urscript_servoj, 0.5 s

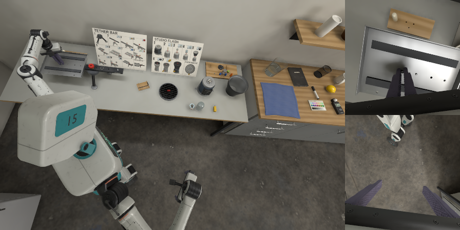R joints 119 90 -100 117 -81 107 -86, 329 -431 253, 0 0 -100, 90 43 0, 128. L joints 79 99 -87 41 97 -86 -168, 169 814 142, 0 0 -100, 94 -35 0, 9. Torso joints 388. Base. Camera 234 -269 1218, 31 20 -93, 77 -63 12
servoj([2.0846, 1.5700, -1.7419, 2.0500, -1.4078, 1.8722, -1.5093]) # right
rq_move(0) # right
servoj([1.3774, 1.7198, -1.5170, 0.7235, 1.6905, -1.4987, -2.9238]) # left
rq_move(238) # left
set_torso([0.388])
set_base([0.000, 0.000, 0.0000])

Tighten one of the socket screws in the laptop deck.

servoj([1.3756, 1.7194, -1.5185, 0.7217, 1.6929, -1.4989, -2.8883]) # left
rq_move(218) # left
set_base([0.000, 0.000, -0.0001])
